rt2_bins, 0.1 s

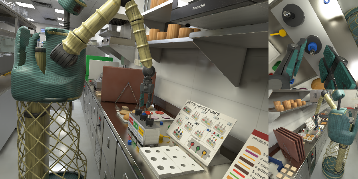R 613 -290 226, 0 0 -100, -76 65 0, 38. Base. Camera 241 -1396 544, 24 95 -19, 97 -23 11

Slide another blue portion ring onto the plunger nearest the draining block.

0 117 116 125 129 129 143 157 128 128 128
